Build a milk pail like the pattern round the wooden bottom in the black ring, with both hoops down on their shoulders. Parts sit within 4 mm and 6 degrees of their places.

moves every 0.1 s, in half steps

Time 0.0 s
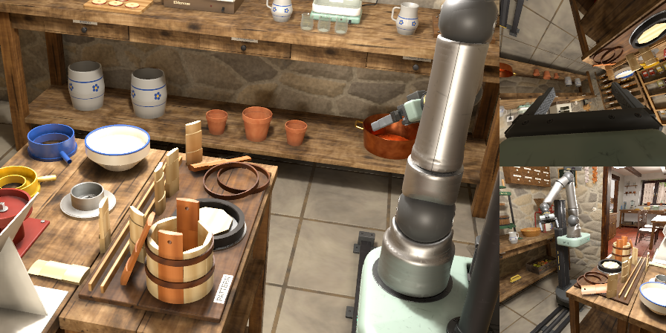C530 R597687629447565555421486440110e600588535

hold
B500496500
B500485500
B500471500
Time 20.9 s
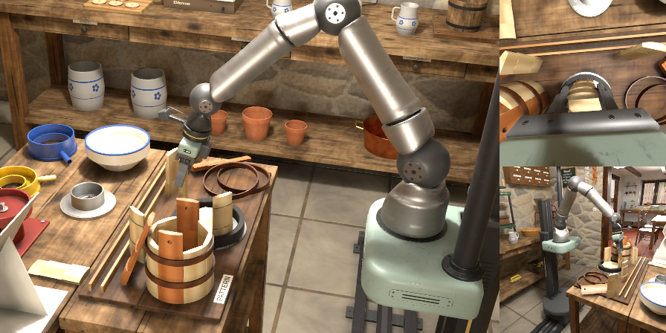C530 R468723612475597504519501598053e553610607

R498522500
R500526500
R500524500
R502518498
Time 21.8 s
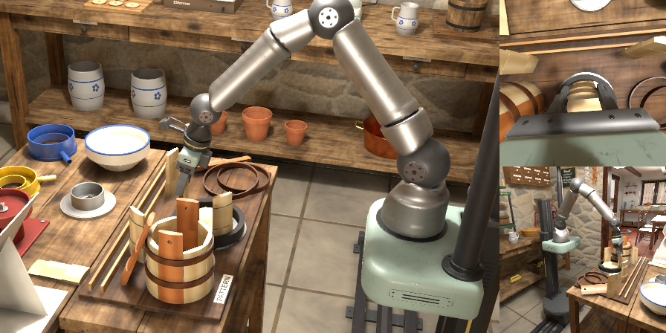C530 R468729612475597504519501598055e550612607

hold
hold
R500498500
R504482498
R510464497
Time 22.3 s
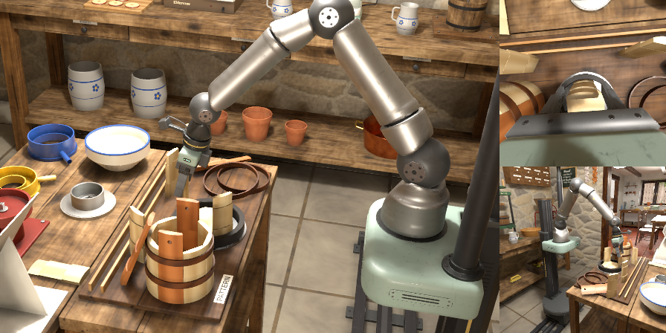C530 R468728611475597504519501598070e551612607

R512456497e530478499
R509456495500504502497e529478495
R497460486502510504497
R487468469504516504491
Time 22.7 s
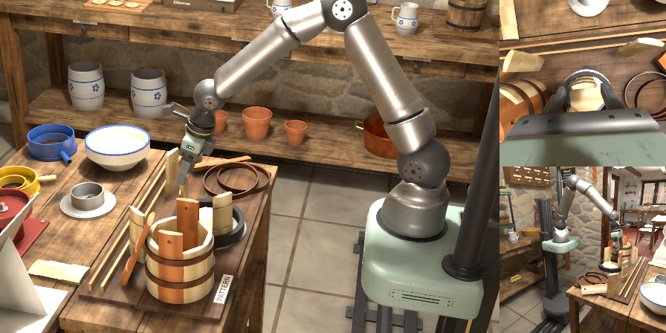C530 R470718610474596505522501598067e557607604

R473478447505524507500
R464484430505530509489
R457490420505534511500
R453496417507536511493
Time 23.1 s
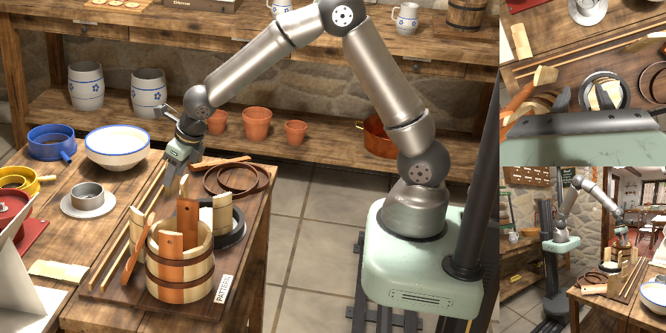C530 R462714595470594515543499590047e553605589

R451500415507536511500
R453504417507536511500
R458510430507532509500e462530436
R463514444505526509500e464532451
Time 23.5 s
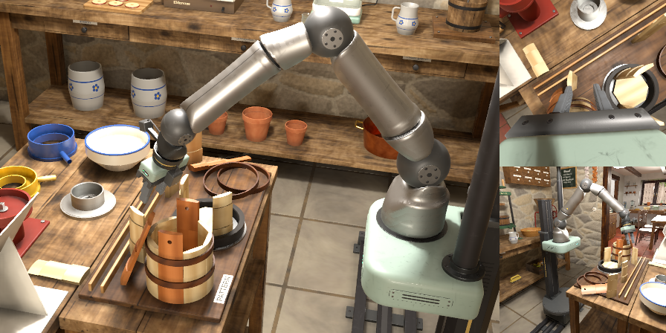C530 R452715577469591528565499576040e544611572

R471518467503520506500e471530461
R480520482502514504500
R488514495
R496506500500502502500
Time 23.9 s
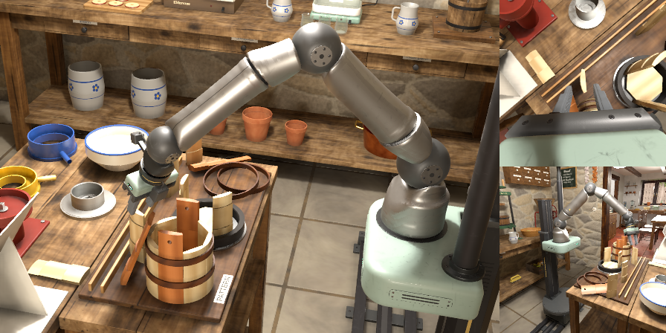C530 R447719573470589533573500568040e539616566

hold
R500500500
R500500502
R497512506
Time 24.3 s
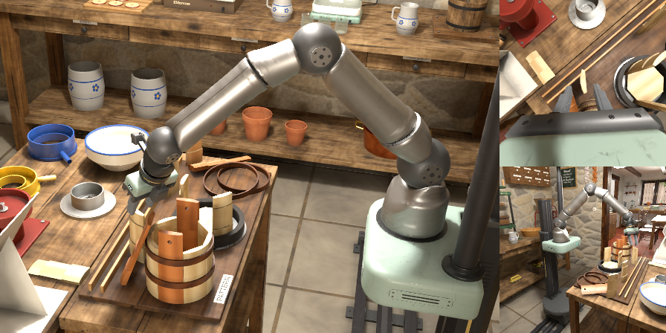C530 R447719573469589533573500568040e539616566

R493524509
R489532511
R489536513
R489532513
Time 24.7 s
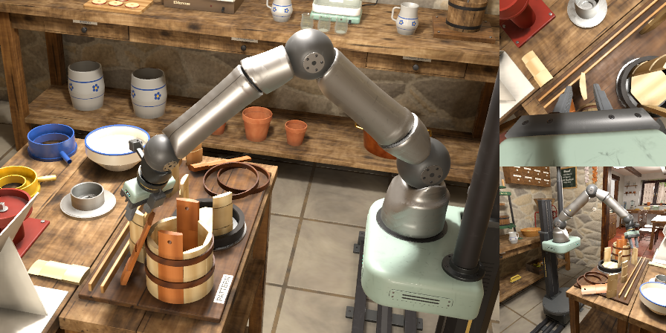C530 R445726575469589533573500568040e535620566

R491524509500498500460
R495514506
R498506502500500500500
hold
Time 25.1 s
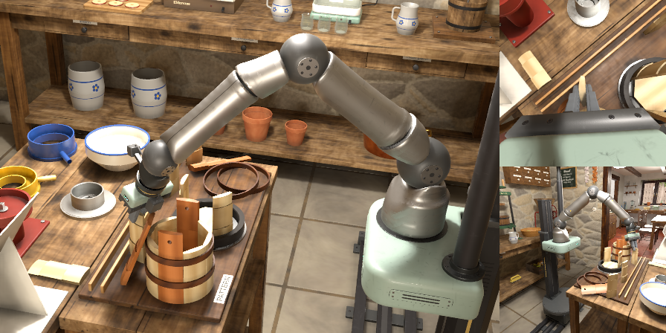C530 R444729576469589533573500568011e533622566

hold
hold
R500486502
R500470502
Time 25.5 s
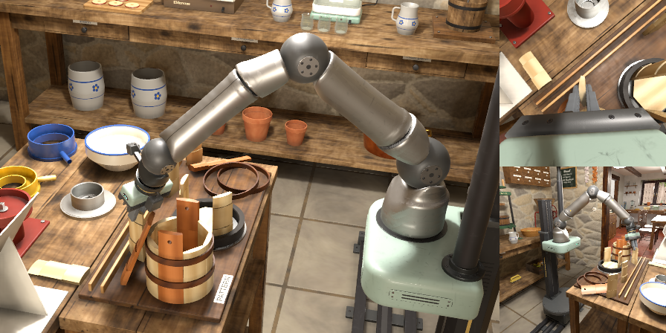C530 R444727577469589533573500568011e534621566

R502460502500502500500
R506460505
R517460514500504500500
R532460527500508500500
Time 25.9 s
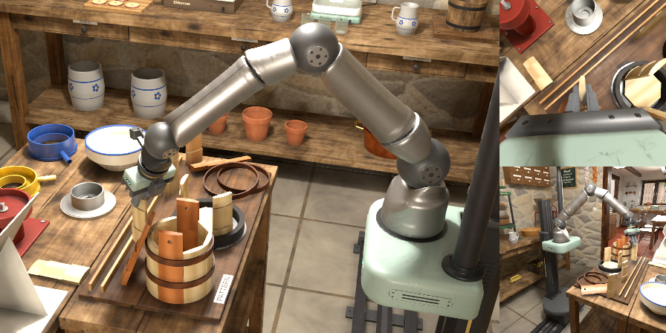C530 R446718579470589534575500566011e538617568

R550464545500510500500
R565472558500512500500
R570482565500512500500
R567492560500512498500
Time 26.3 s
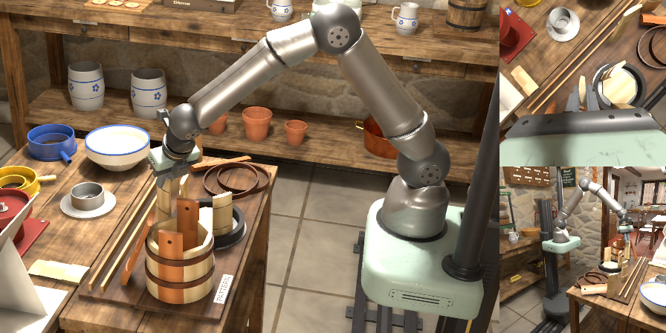C530 R460713592472589536580501560011e548607571

R556510547500510498500
R543526536500508500500
R532530525
R521526514
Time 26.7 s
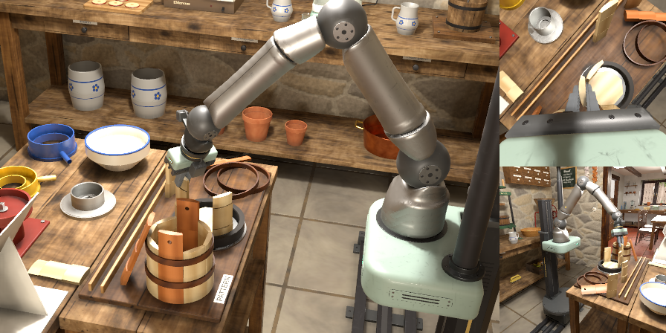C530 R469718599474589537583500556011e552605573

R511514507
hold
R500500500
hold
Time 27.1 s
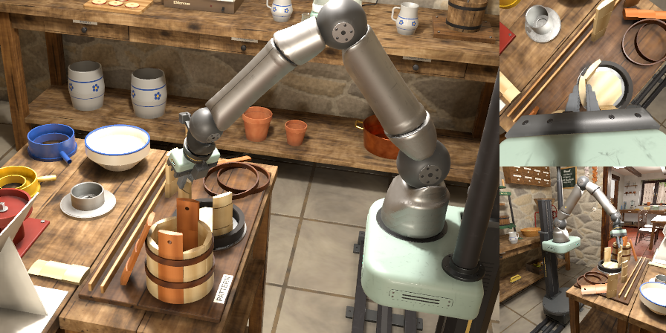C530 R470719600475589537583500556011e551605573

hold
R502504500
R504510500
R502514500
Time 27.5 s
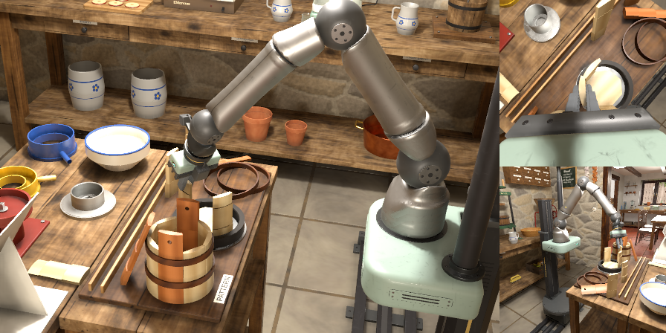C530 R471720600475589537583500556011e551605572

R500518500
R500522500
R500526500e488510503
R502524500e488510503
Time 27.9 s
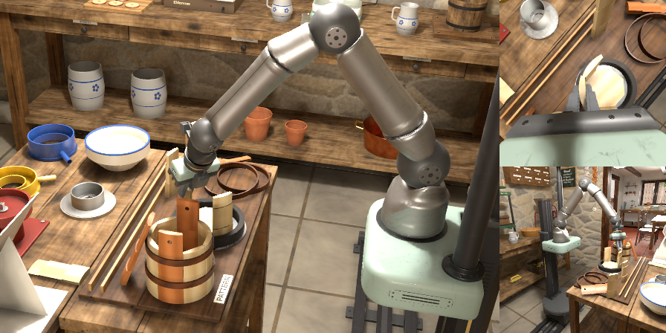C530 R471726600475589537583500556011e548608572

R502520502
hold
R500502500
hold
hold
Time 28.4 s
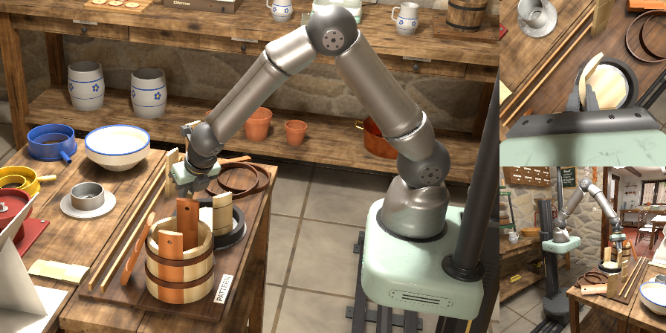C530 R471727600474589537583500556011e547609572

R500502500498498500521
hold
R500500502500500500500
hold
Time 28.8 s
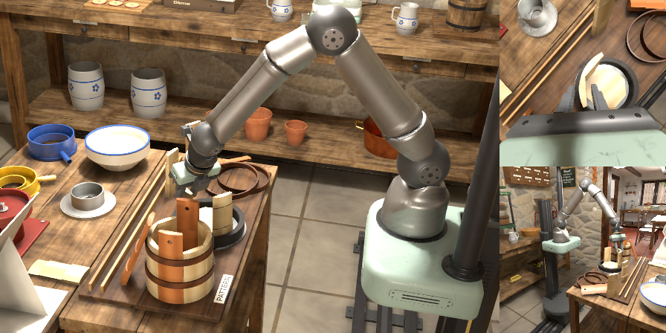C530 R471728600474589537582501557032e547608572

R502492496
R505480490
R509466485
R512458481500502500500
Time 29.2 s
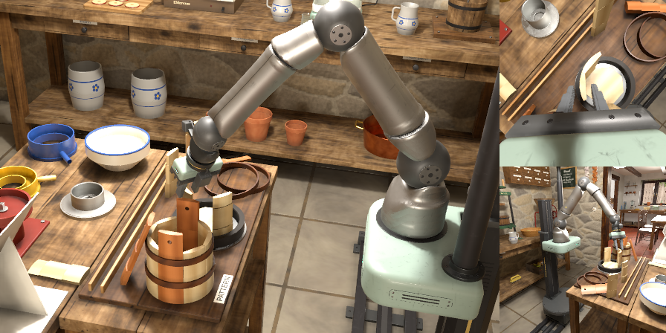C530 R472722598474589537583501556032e550606572

R510454479498506502500
R502456474493512505500
R493456463491518509503
R485454446489524511500
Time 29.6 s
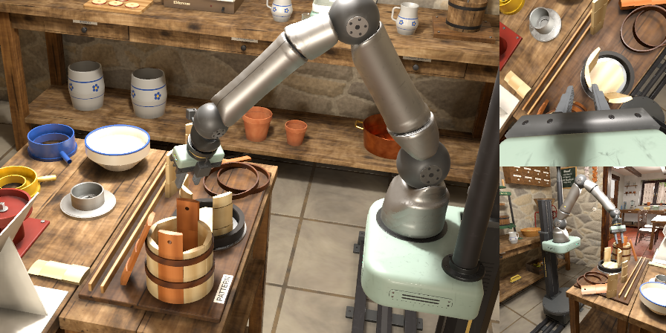C530 R472712590473590535588508547035e557602571

R480458432487526513500
R475464425487528513500
R473474421487528513504
R473482419487528513500
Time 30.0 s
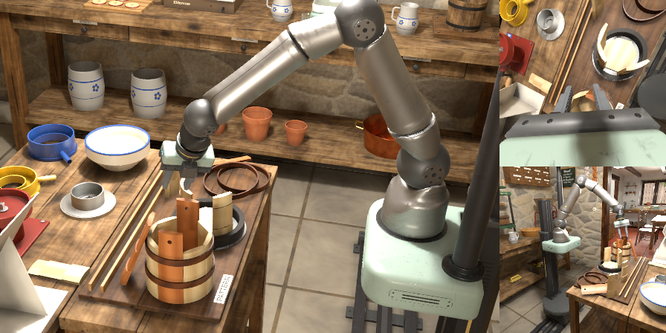C530 R467705573472591532595521525039e558601566

R471488419487528513500
R469498419487526513500
R470510427489524511500
R473520443491522511500
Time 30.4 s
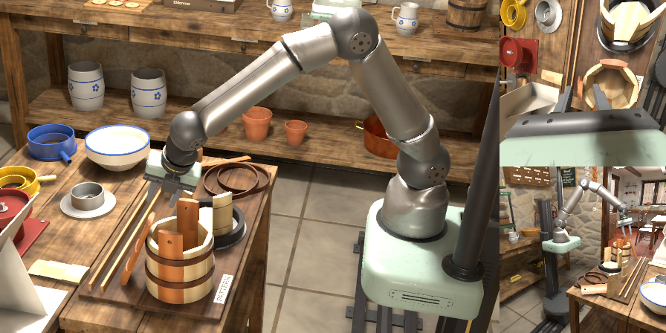C530 R460705556470591529595531504039e555605558

R477526462491518509500
R484526478493512505500
R491518493496508504500
hold
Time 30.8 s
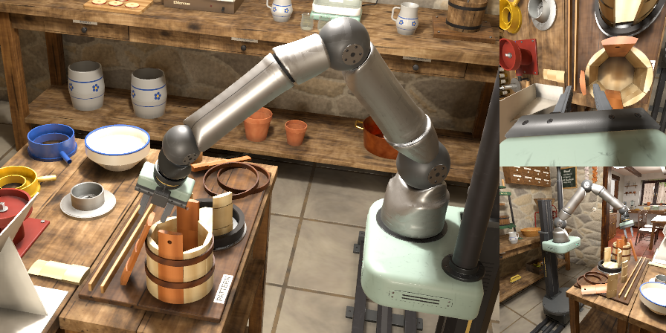C530 R457710552469591528594534494039e551609554

hold
R500500500
hold
R498506502
R493518505
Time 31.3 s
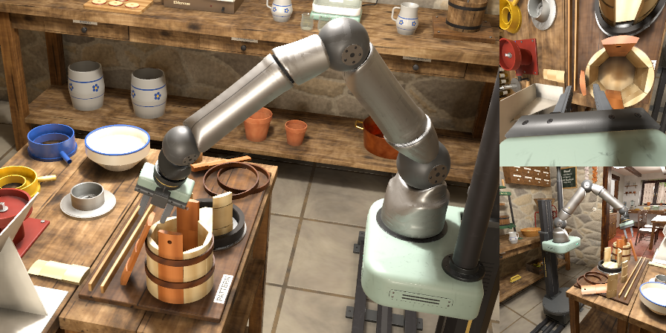C530 R457711553468591528594535494039e550609554

R489530511
R487536513e478516504
R487534511e478516504
R491528509e482514500
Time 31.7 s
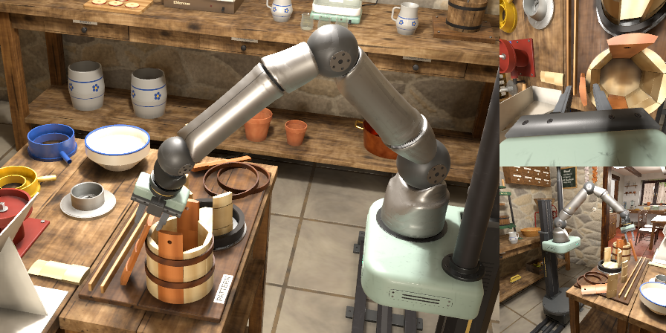C530 R454718555469591528594534494039e546612554

R493518505
R498508504
hold
hold
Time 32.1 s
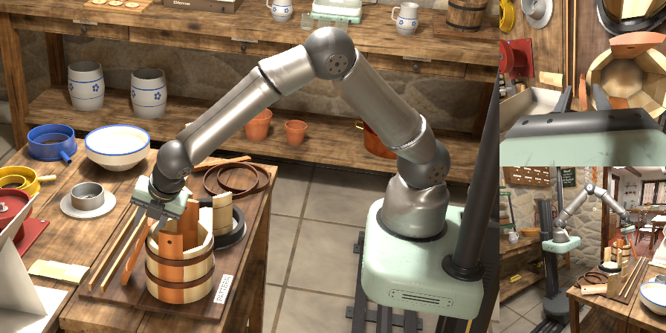C530 R454720556468591528594535494039e544614554

R500500500500500500461
R498502500
hold
hold
hold
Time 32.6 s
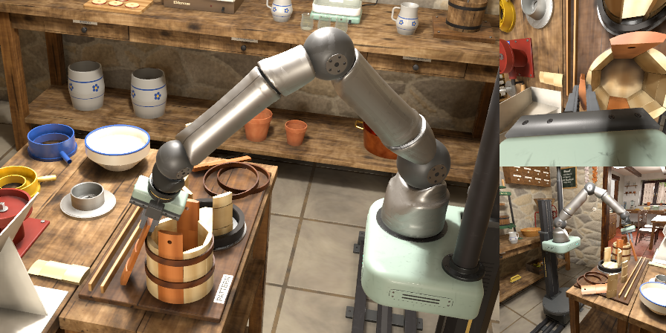C530 R454720556469591528594534494011e544614554

hold
R500482500
R500460500502496500500
R502432500502486498500
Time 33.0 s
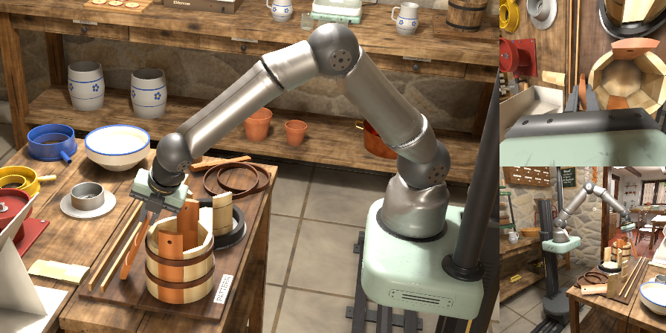C530 R454714556468591528594534497011e546612555

R504414500505474494500
R508400503505468492500
R510396503505468492500
R514394505505468494500
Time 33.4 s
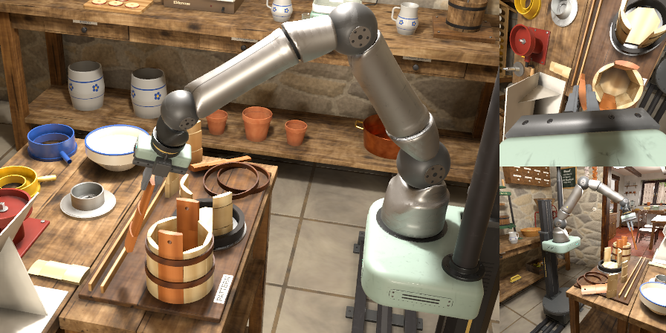C530 R456692556467591523594529520011e555604562

R519396508505466492500
R525398512507466493500
R531402517507468493500
R540406522505468492500
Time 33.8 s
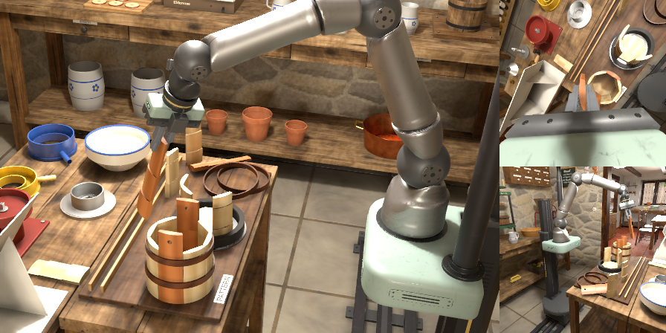C530 R462669559466592519586522545011e566597568

R546412528505466492500
R555426537507466493500
R560448546507468495500
R559484554505470494500
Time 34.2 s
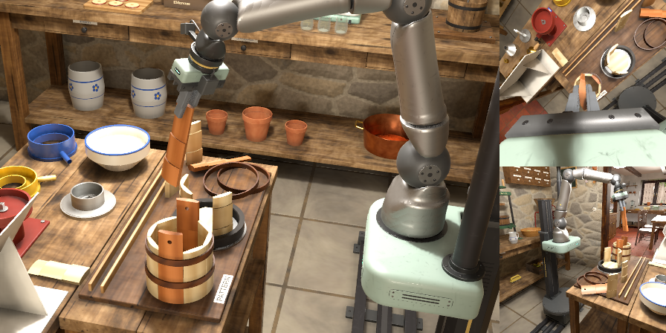C530 R474655568466593514573516566011e581591573

R553522557505472492500
R541558554505470492500
R528582549505468492500
R514594541507468493500
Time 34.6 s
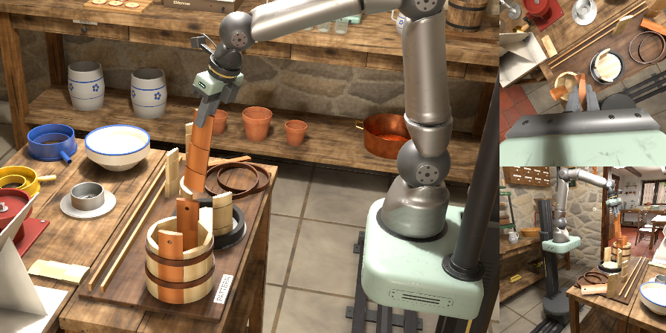C530 R482669580469595510556510582011e588589576

R505600535507466493500
R499600530505466492500
R494600526505468492500
R490596521507468493500
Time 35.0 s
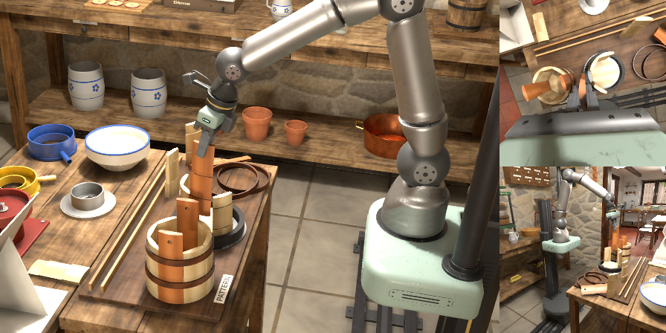C530 R482692586472596506534503594011e579592578

R490588517505470494500
R493566515502478496500
R497546514502488496500
R501532514502494498500
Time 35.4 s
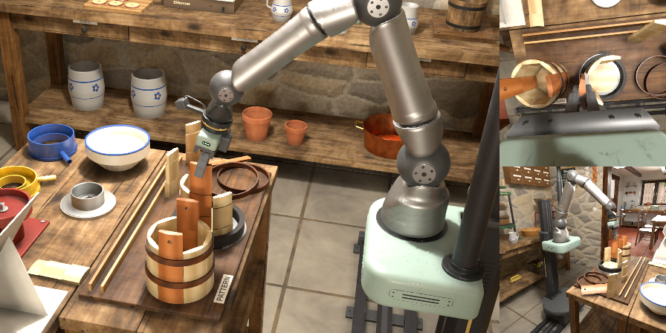C530 R480706590475597505519500598011e569595581

R505524516
R503512512
hold
hold
hold
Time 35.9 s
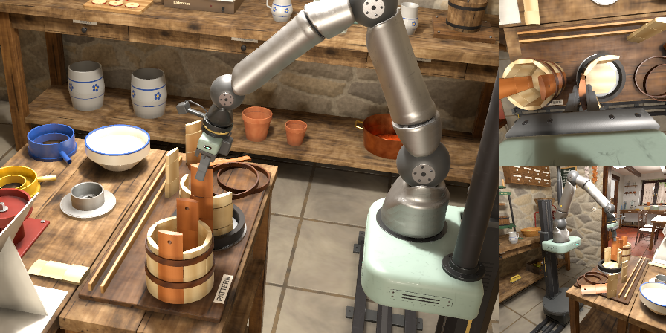C530 R481708592475597505519500598011e567596583

R500504502
R500510502
R500514502
R500516500
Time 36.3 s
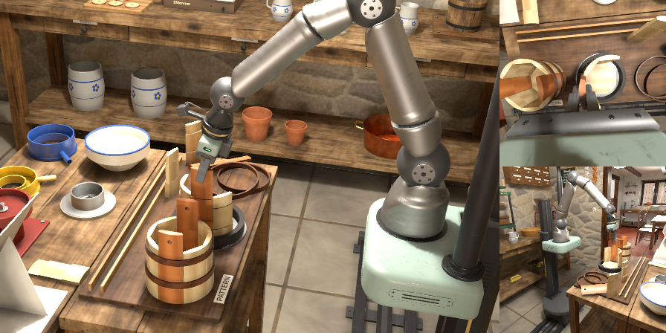C530 R481710592475597505519500598011e566597583

R502522500
R502526500
R500524500
R500520502
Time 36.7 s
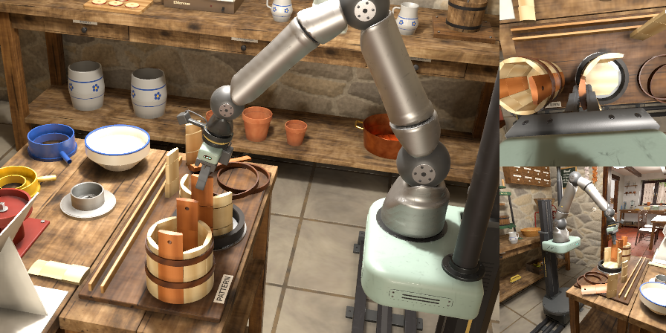C530 R481715592475597505519500598011e563598583

R500510502
hold
hold
R500502500500500500521
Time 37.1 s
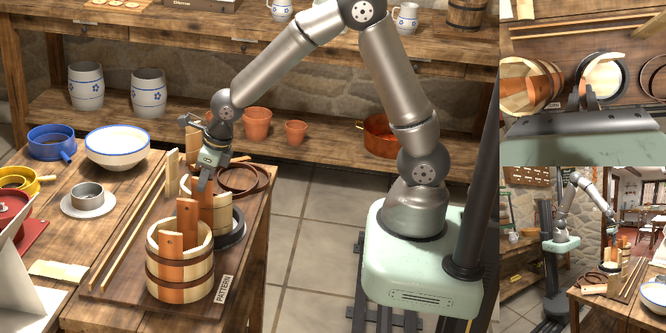C530 R481717592475597505519500598011e562599583

hold
hold
hold
R500496500
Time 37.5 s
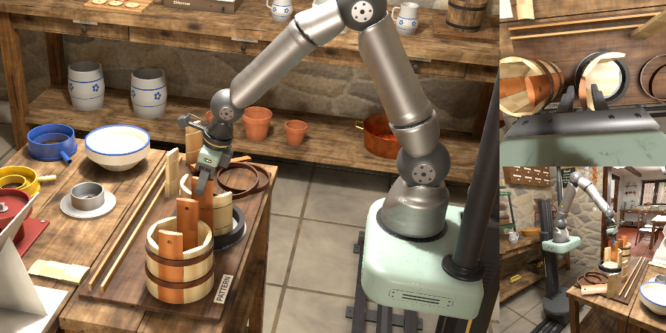C530 R481717592475597505519500598032e562599583

R504480498
R510464497
R510458497
R505462494
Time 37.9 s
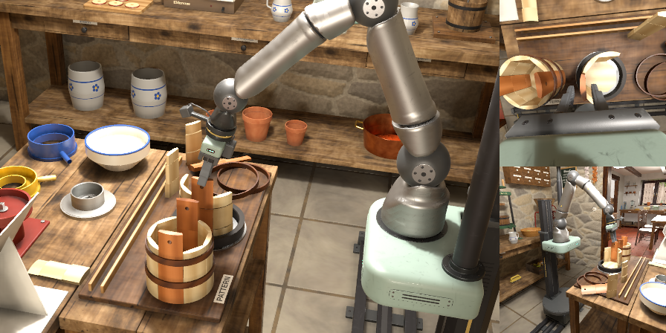C530 R483709592474597505519500598032e567596583

R487470487
R468482475500500500504
R445494461
R426502449500500500507
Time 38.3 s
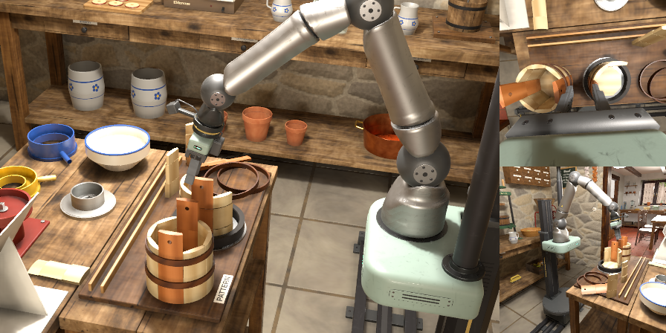C530 R474706585475597505519500598043e565597581

R415508442500500502500
R411512442501502506507
R409516442501502508500
R407518441501502510507e436546476
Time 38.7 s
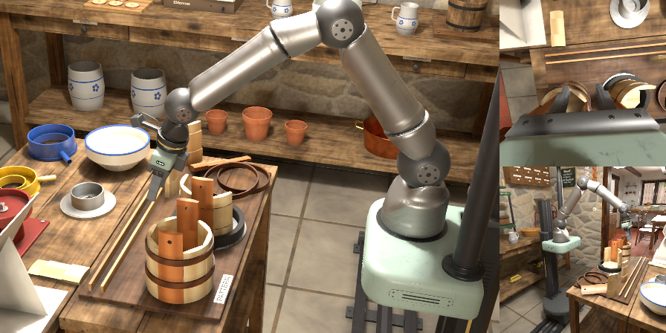C530 R454709572471596506520500598057e550606575

R407522443503502510500
R409526446503502510507
R410536450501502512500
R411546460501502512504
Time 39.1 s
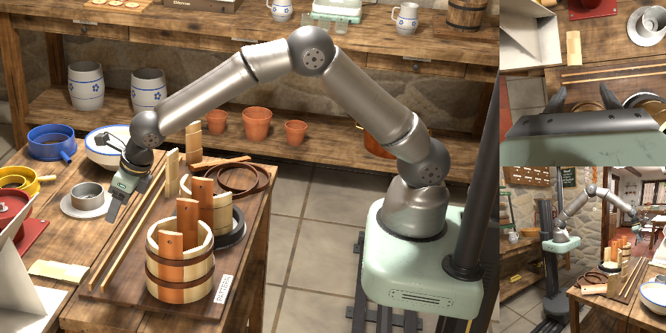C530 R434716560464593508522500598068e536618568

R416560472503500510500
R421574485503500510500
R430584500503502512500
R437588508501502512500
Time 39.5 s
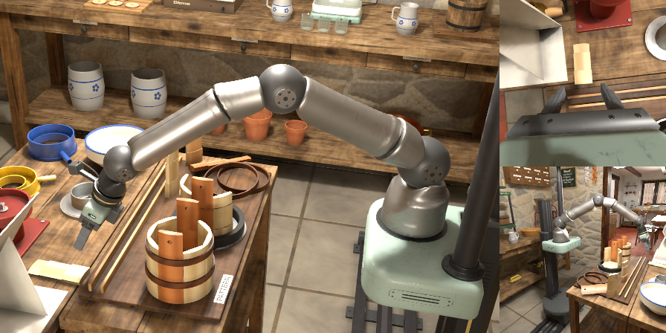C530 R417733557457590510523500597068e523637563

R445586513501502510500
R450582516503502510500
R463564511501500508500
R477540508501500506500
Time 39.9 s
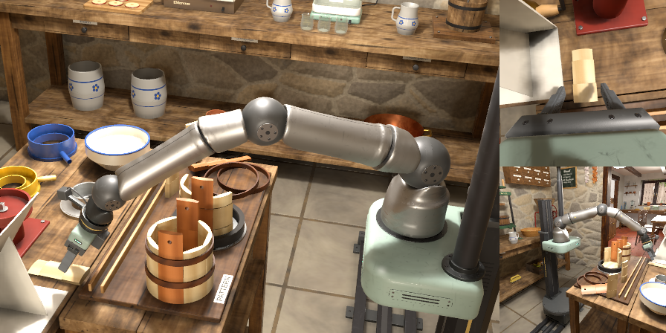C530 R407748559452587512524500597068e516655562

R487518507
hold
hold
hold
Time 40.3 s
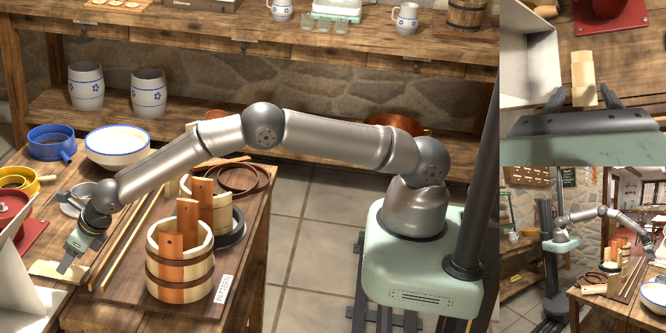C530 R406750559451587512524500597068e515658561

R494512501
R488524503498500500500
R484534505
R482534504
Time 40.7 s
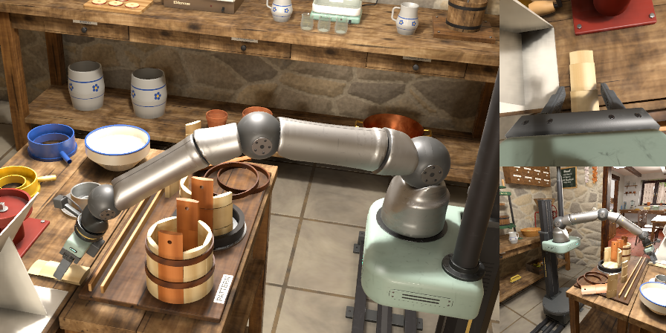C530 R404755560452587511524500597068e513664563

R482530502
R486524503500500500460
R492514503500500500460
R496506502500500500460
